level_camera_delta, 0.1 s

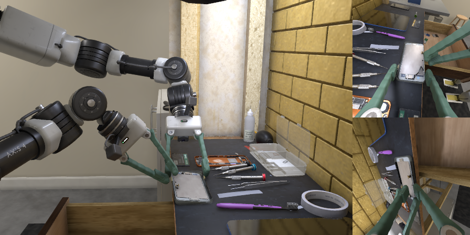R -18 297 701, 69 70 16, -70 71 -5, 13. L 29 312 759, 6 64 -77, -100 0 -8, 82. Camera 333, 0 22 97, 100 0 0

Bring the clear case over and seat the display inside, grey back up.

R505501500500500500500 L500500500500500500490
